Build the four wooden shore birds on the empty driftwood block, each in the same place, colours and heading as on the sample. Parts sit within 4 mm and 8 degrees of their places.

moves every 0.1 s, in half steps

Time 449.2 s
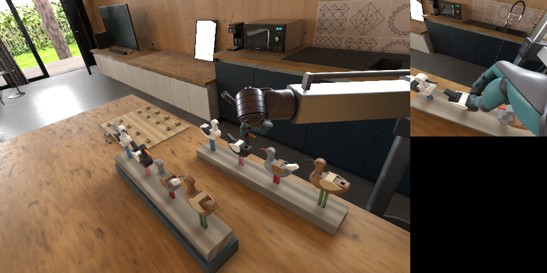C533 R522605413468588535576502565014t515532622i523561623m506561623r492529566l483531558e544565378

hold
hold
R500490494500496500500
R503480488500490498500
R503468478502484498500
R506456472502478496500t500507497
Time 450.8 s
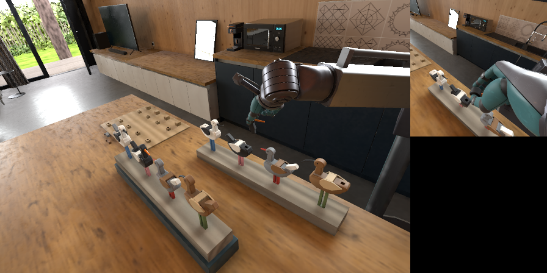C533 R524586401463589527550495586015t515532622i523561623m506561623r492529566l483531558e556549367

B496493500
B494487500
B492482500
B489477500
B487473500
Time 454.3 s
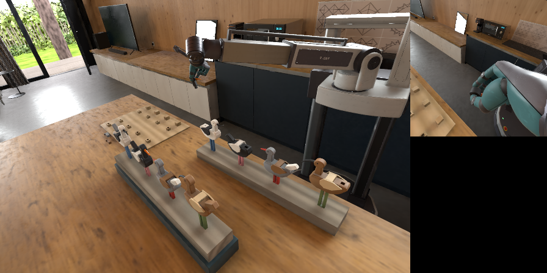C533 R474589515462589526547495588015t515532622i524561622m506561623r492529566l483531558e506551481

R506546464504472498500
R507554458504468498500
R507560454506464498500
R507562454506464498500
R507562454506464498500
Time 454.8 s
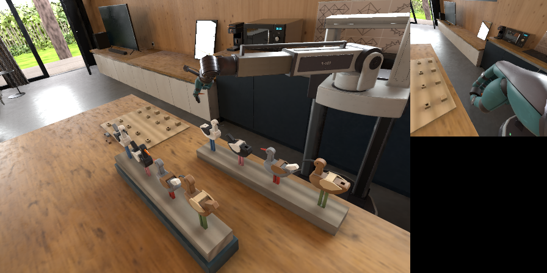C533 R475603505457588519520490597015t515532622i524561622m506561623r492529566l483531558e519565474

R507562454506464500500
R507562454506464500500
R507562456506462500500
R507562454506462500500
R507562454506464502500
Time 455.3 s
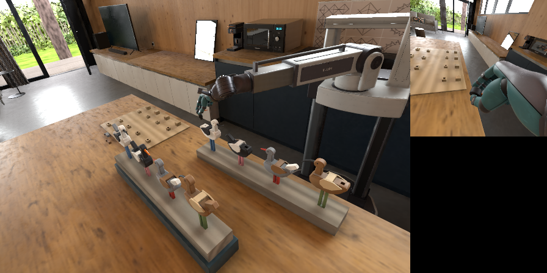C533 R477620492452587508486483598015t515532622i524561622m506561623r492529566l483531558e532582469

R507562456506464502500
R507560458504464502500
R506554462504468502500
R504548468504474502500
R501540478502482500500
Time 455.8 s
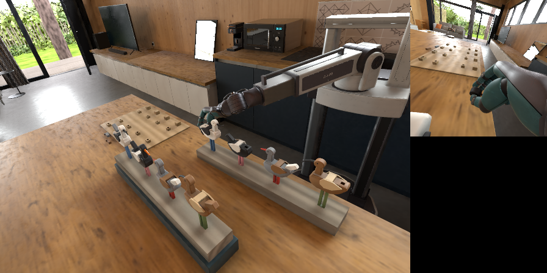C533 R479637481449586497456477587015t515532622i524561622m506561623r492529566l483531558e542597468

R501534488500490500500
R500522496
hold
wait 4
R498500500
hold
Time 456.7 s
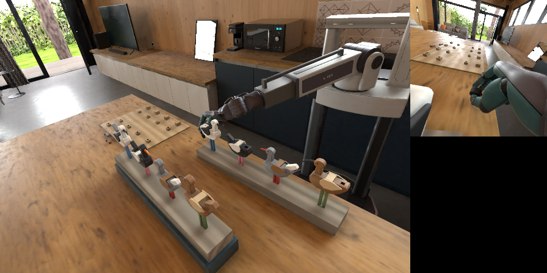C533 R479640480450586495454478586015t515532622i524561622m506561623r492529566l483531558e543601468

hold
hold
R498500500496500498500
R498502502490498497500
R498504504486498495500
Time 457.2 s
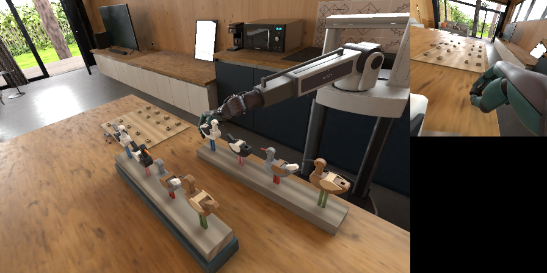C533 R479641480451587491453483587015t515532622i524561622m506561623r492529566l483531558e542600470

R498506506482500493500
R498506504482500493500
R498506504484498493500
R498504504486498495500
R498502502490500497500
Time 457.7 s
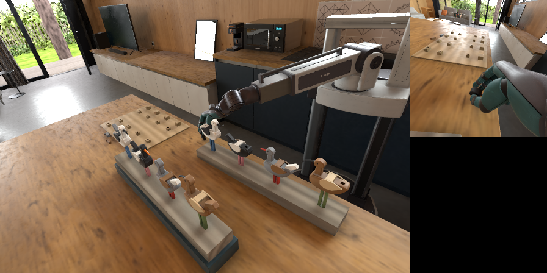C533 R478642481456587478452498588015t515532622i524561622m506561623r492529566l483531558e540598476

R498500500494500498500
hold
R500500500
hold
hold
hold
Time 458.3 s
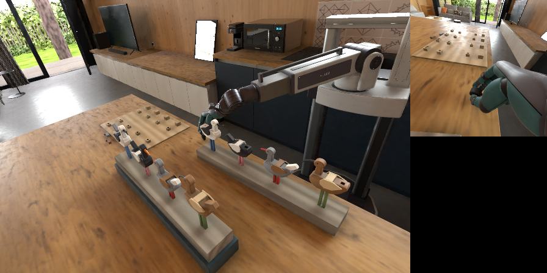C533 R478642481456587476452500588015t515532622i524561622m506561623r492529566l483531558e540597477

Rt500504499i499498500m500498499r500500499l500500501
Rt500501500i500501500m500501500r500501500l499500500
Rt500499500r500500499l501500500
Rt500499500r500500499l501500500
Rt500499500i500501500m500501500r500499500
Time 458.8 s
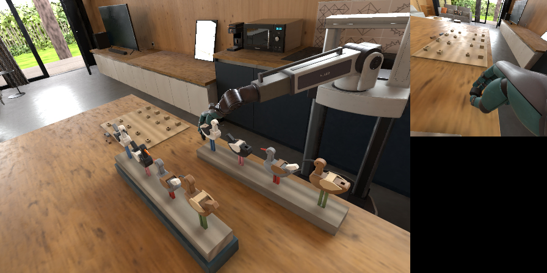C533 R478642481456587476452500588017t515530622i524562622m506562623r492529565l483531558e540597477

Rt500499500i500502500
Rt500495500i500505500m500505500r500500501l500500501
Ri500507500m500508500r499500504l500499504
Rt500496500r499499505l500501508
Rr499500506l500501506
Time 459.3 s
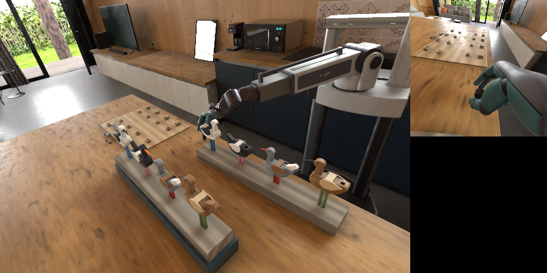C533 R478642481456587476452500588030t515525622i524570622m507570623r492528571l483530563e540597477

Rr500501503l500501504
Rr500501503l500501502
R502496498r500501503l500501502
R506488498r500501503l500501502
R510480501r500502503l500501505
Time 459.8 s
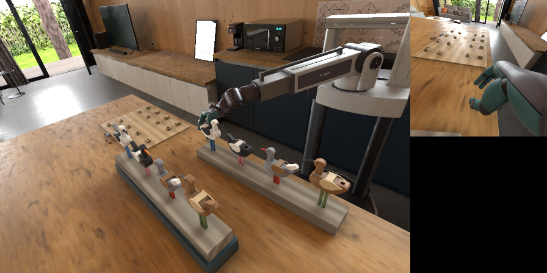C533 R479640481456587476452500588031t515525622i524570622m507571623r492530576l482532567e541596477

R512474501
R514468499502496498500l500501502
R516462499502486498500l500500501
R512468501504478496500l500500501
R504484502504470494500
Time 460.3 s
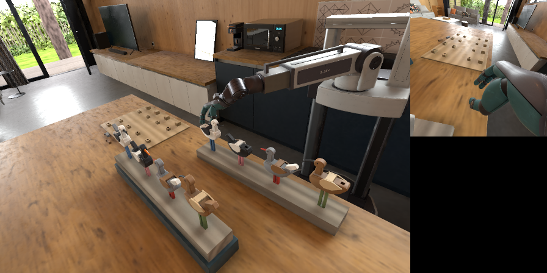C533 R483632481462588473441499581031t515525622i524570622m507571623r492532578l482532570e545589480

R496492500505466492500
R494494500507464492500
R494496500506462494500
R494496500506462494500
R494496500506464494500
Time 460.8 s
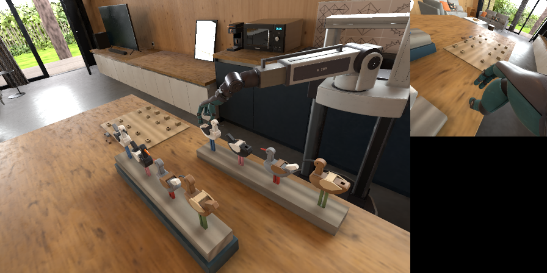C533 R482631481478592468417500556031t515525622i524570622m507571623r492532578l482532570e543586488

R494496498508464497500
R496496498508464497500
R496496498508464497500
R494498500508464497500
R494500498508464497500
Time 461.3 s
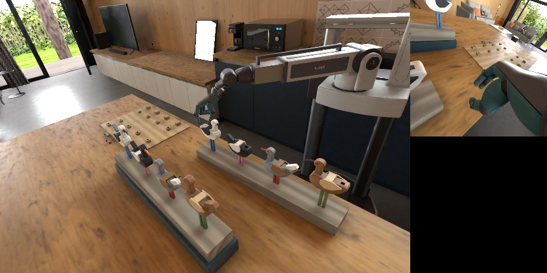C533 R482630481492595470403500524031t515525622i524570622m507571623r492532578l482532570e539583495

R496500498508464499500
R496498498508464499500
R496498498510462499500
R496500498510464501500
R496500498508464501500
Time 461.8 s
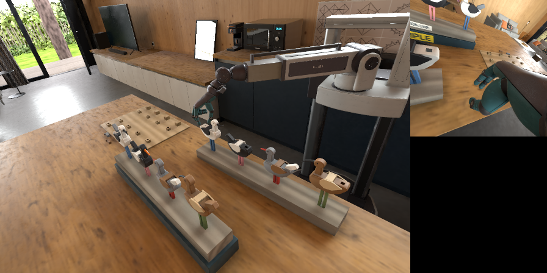C533 R481630481502597478401499489031t515525622i524570622m507571623r492532578l482532570e533582500

R496500496508464501500
R496500496508464503500
R496500496508464503500
R496498498510464503500
R496500498510464503500
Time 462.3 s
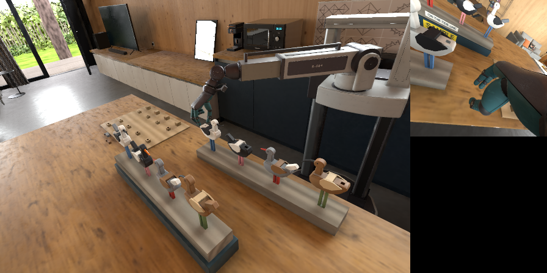C533 R481630481506599488410499456031t515525622i524570622m507571623r492532578l482532570e527581504

R498500496508464503500
R498500496506464504500
R496500496506464506500
R496500496508464507500
R498500498508464505500
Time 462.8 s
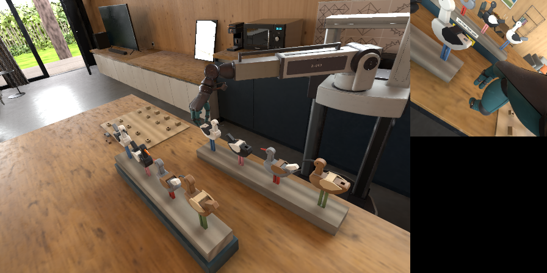C533 R480630481503600496431499428031t515525622i524570622m507571623r492532578l482532570e520580506

R498500498506464504500
R498500498506464506500
R498500498504464506500
R498500498504464506500
R498500496503464508500
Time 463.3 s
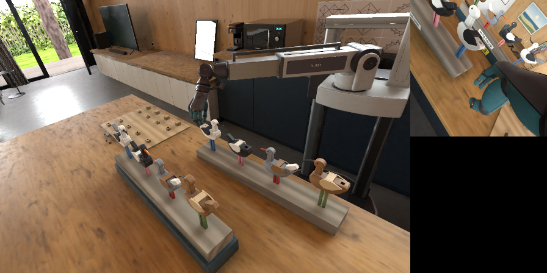C533 R479630481497600501460499408031t515525622i524570622m507571623r492532578l482532570e514580508

R500500496503464508500
R500500498503464508500
R498500498503464508500
R498500498501464508500
R498500498499464508500
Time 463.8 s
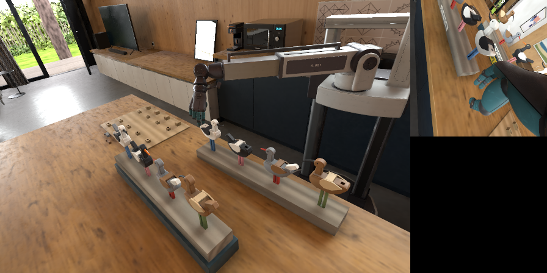C533 R479630481488599500494499400031t515525622i524570622m507571623r492532578l482532570e509580508

R498500498499464508500
R498500498499464508500
R498500500499464508500
R498500500499464508500
R498500498499466508500
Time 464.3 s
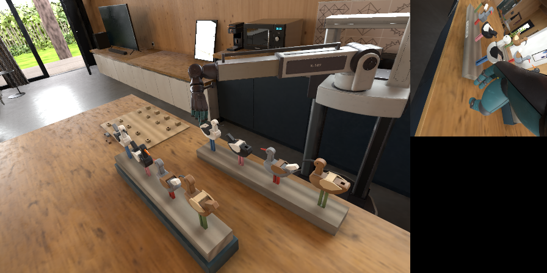C533 R478629481480598493529499404031t515525622i524570622m507571623r492532578l482532570e502580509

R498500498498468506500
R500500500498470506500
R498508500498478504500
R498518498500488502500
R500518498500494500500
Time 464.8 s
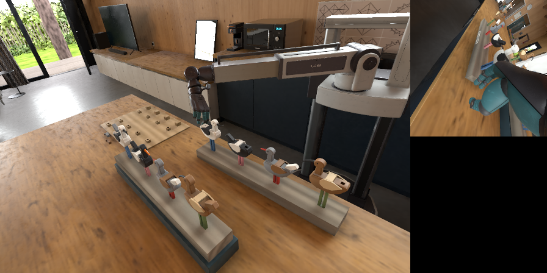C533 R478632480478597487548499412031t515525622i524570622m507571623r492532578l482532570e498582509

hold
R500502498500500500500
hold
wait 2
R503498520500504500500
R505494544500508500500
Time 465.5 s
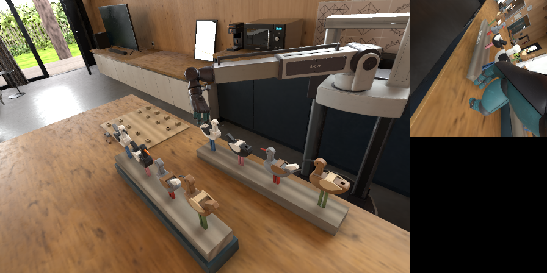C533 R478632482478597487547499412031t515525622i524570622m507571623r492532578l482532570e498583511

R505492569500510500500
R509492583500512500500
R510490593502516500500
R510488595502516500500
R510490597500516500500
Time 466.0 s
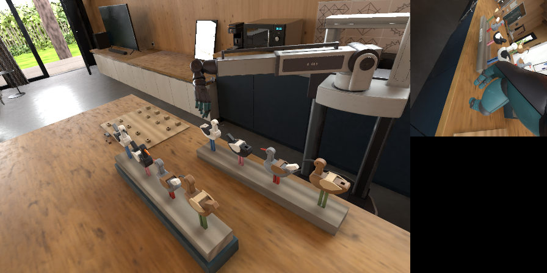C533 R481630505476597490536499407031t515525622i524570622m507571623r492532578l482532570e504581532

R510490599500516500500
R510490597502516500500
R510490597502516500500
R510490597502516498500
R510488597502516498500
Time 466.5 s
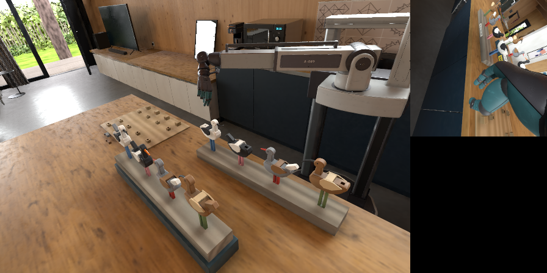C533 R483627533475597494521499402031t515525622i524570622m507571623r492532578l482532570e510578555

R510488597502516500500
R510490597500516500500
R510490595500516500500
R508490593502514500500
R508490585502514500500
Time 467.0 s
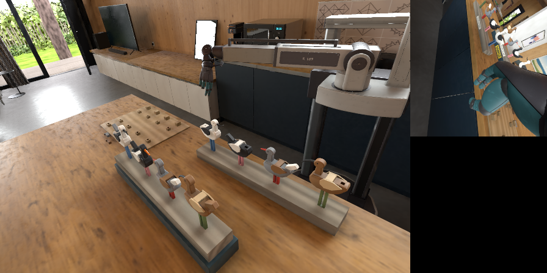C533 R486624561475597497506499400031t515525622i524570622m507571623r492532578l482532570e516576579

R507490573502512500500
R506492557502510500500
R505494540502508500500
R503496520
hold
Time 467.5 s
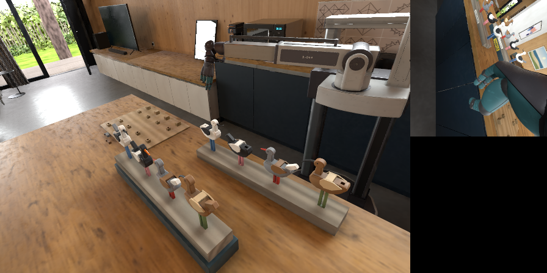C533 R487623576474597500498499400031t515525622i524570622m507571623r492532578l482532570e519574591

R500500498
hold
hold
hold
R500498494
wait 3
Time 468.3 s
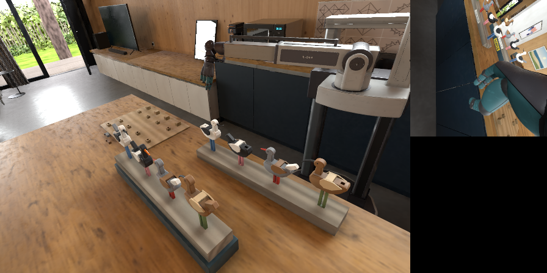C533 R488623575474597500498500400031t515525622i524570622m507571623r492532578l482532570e519574590

R515514509498504498500
R530532524498508496500
R544548537498512496500
R553560546498516496500
R559566550498516494500
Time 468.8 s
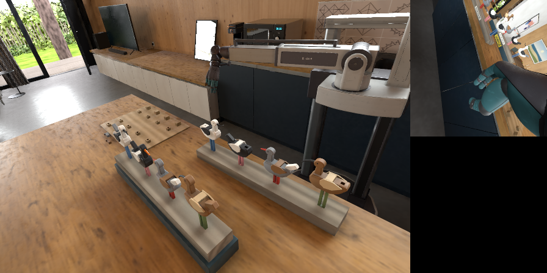C533 R497633583477597500489498401031t515525622i524570622m507571623r492532578l482532570e528583597

R561570552499516492500
R561570552500518494500
R561570552500518494500
R563568552498516494500
R563568554498518494500
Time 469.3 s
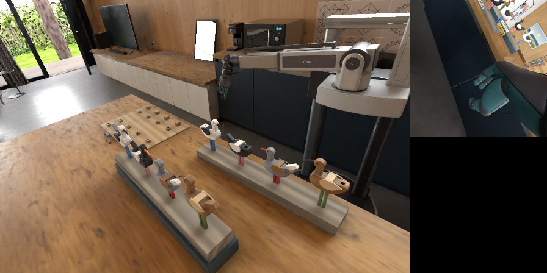C533 R514653599483599501473497404031t515525622i524570622m507571623r492532578l482532570e545600609

R561568552499518492500
R561570552499516492500
R563570554498516494500
R563568554500518494500
R561568554500518494500
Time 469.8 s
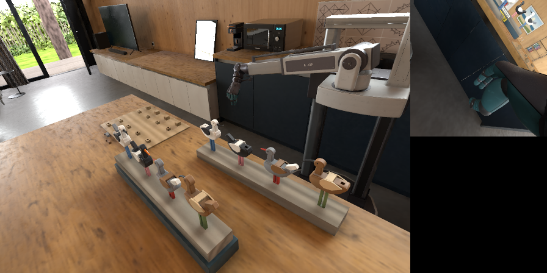C533 R531673614489599502457497410031t515525622i524570622m507571623r492532578l482532570e561617621

R561570552499518492500
R561568552499518492500
R563568554500516494500
R563568554500516494500
R561568554498518494500
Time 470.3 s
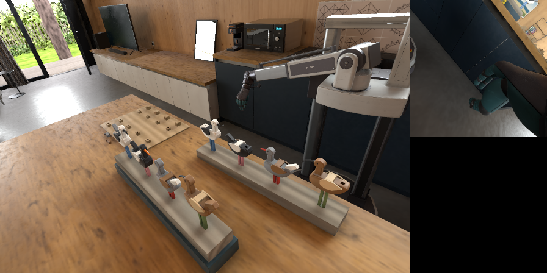C533 R549692630495600501443498418031t515525622i524570622m507571623r492532578l482532570e577634634

R555562548498516494500
R547554541500514494500
R538542533500510494500
R528530524500508496500
R515516513
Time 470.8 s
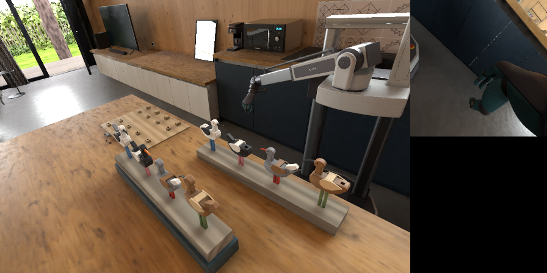C533 R561706640500600499433500426031t515525622i524570622m507571623r492532578l482532570e587646643

hold
hold
hold
R500498498
hold
R500498500
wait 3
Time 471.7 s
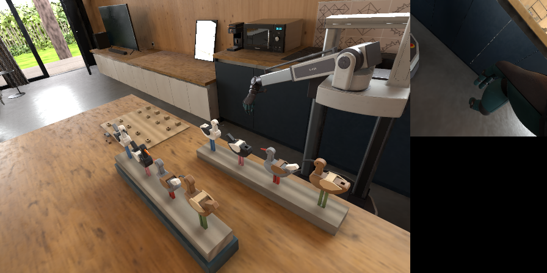C533 R561707641500600500433500426031t515525622i524570622m507571623r492532578l482532570e588646644

R502488500506500494500
R506478502513502489500
R508470503517502483500
R510466503519502479500
R510464503524502478500
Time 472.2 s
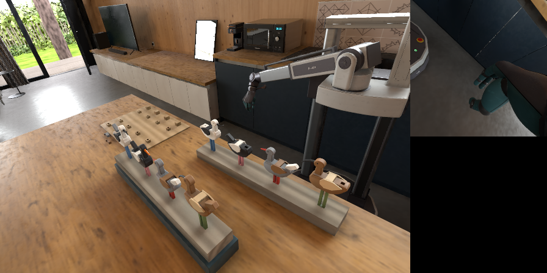C533 R564700643514598514433520429031t515525622i524570622m507571623r492532578l482532570e585638639

R512462505526504476500
R512460505526504476500
R510460505526502476500
R512462503524502474500
R512462505524502474500
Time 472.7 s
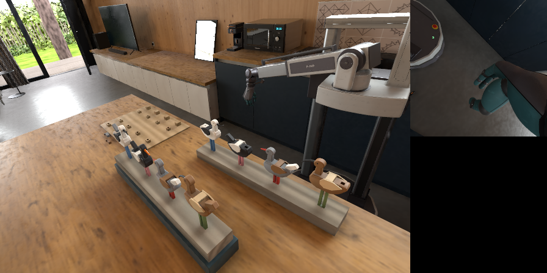C533 R568690646537586535439551439031t515525622i524570622m507571623r492532578l482532570e578626629

R510462505526502476500
R510462505526502476500
R512464505526504474500
R512464507526504476500
R510468505522502477500
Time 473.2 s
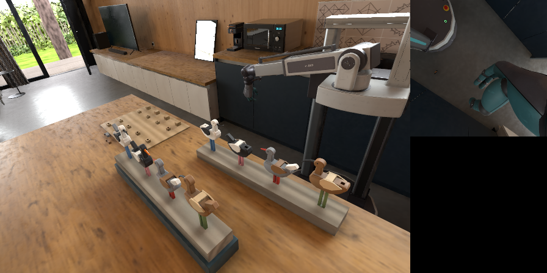C533 R572679649555565552452576455031t515525622i524570622m507571623r492532578l482532570e571619620

R510472503519502479500
R508478503515502485500
R504482500511500489500
R502490500507500492500
hold
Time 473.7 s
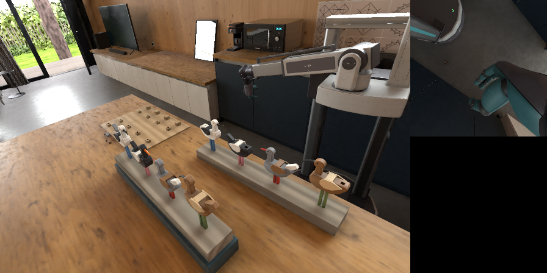C533 R574675650563553557461585464031t515525622i524570622m507571623r492532578l482532570e567618615

hold
R499502490498494496500
R499506480495486490500
R498510472491480485500
R496512466489478483500
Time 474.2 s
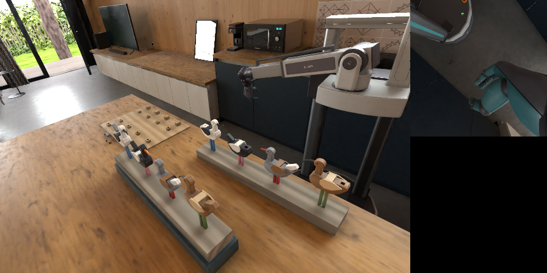C533 R573677646560551562473586456031t515525622i524570622m507571623r492532578l482532570e565620612

R496514464487476481500
R497516462487474479500
R497514462487474479500
R495514462487474479500
R497514462487474479500
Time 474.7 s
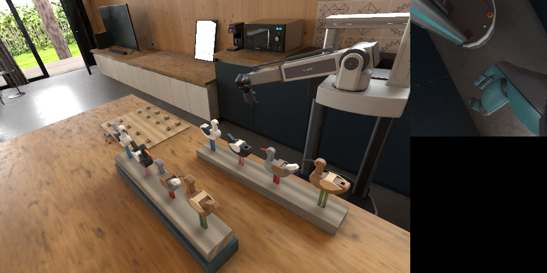C533 R572681636553548570503582443031t515525622i524570622m507571623r492532578l482532570e560626603

R497514462487474479500
R497516462487472479500
R496514464487474479500
R496514464487474479500
R497516462487474479500
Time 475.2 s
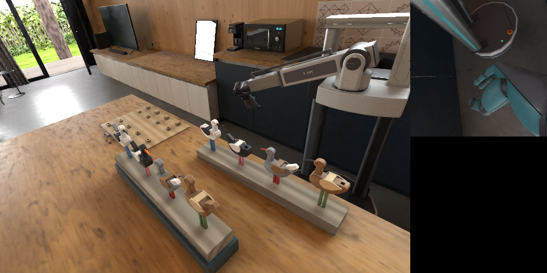C533 R571685626543547577534571438031t515525622i524570622m507571623r492532578l482532570e556634592

R497514462487474479500
R497514462487474479500
R496514464487474479500
R496514464487474479500
R497514462487474479500
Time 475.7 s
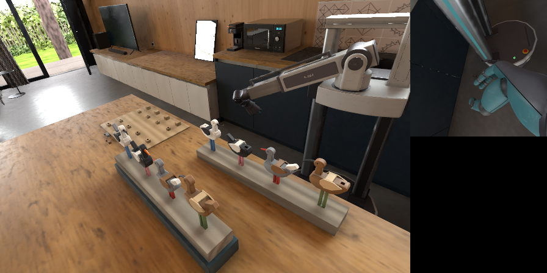C533 R570689618533549581560555442031t515525622i524570622m507571623r492532578l482532570e553641580

R497514462487474479500
R496514464487472479500
R496514464487472479500
R496514464487474479500
R496514464487474479500
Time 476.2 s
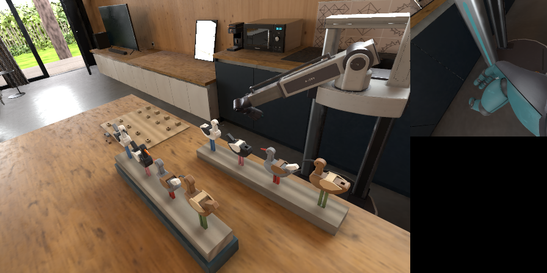C533 R569694607521554581584532457031t515525622i524570622m507571623r492532578l482532570e552648567

R496514464487474479500
R496514464487474479500
R496514464487474479500
R496512464487474479500
R498512468487476481500
